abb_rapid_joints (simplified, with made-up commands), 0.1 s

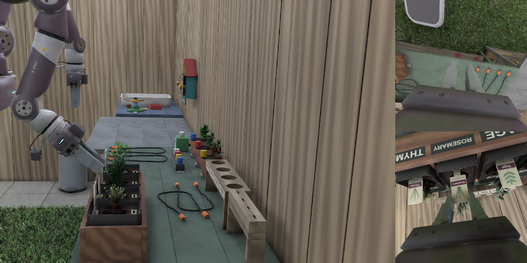R joints -11 30 56 113 9 -68 4, 411 -153 191, 76 0 -65, 1 100 0, 38. L joints 51 12 42 99 -1 27 -50, 273 452 263, 0 1 -100, 0 100 1, 24. Torso joints 866. Base. Camera 510 -1255 495, 14 97 -19, 99 -13 4
T_ROB_R: MoveAbsJ [-10.9,30.0,56.1,113.1,9.0,-68.5,4.3], v10, fine, tool0;
T_ROB_R: g_MoveTo 37.7;
T_ROB_L: MoveAbsJ [50.9,11.8,41.7,99.3,-0.6,26.8,-50.5], v10, fine, tool0;
T_ROB_L: g_MoveTo 23.8;
Set_torso [866.4];
Set_base [0.0,0.0,0.0];

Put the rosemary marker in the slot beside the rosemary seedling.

T_ROB_R: MoveAbsJ [-10.9,32.8,57.1,110.5,8.9,-69.6,4.5], v150, fine, tool0;
T_ROB_R: g_MoveTo 36.7;
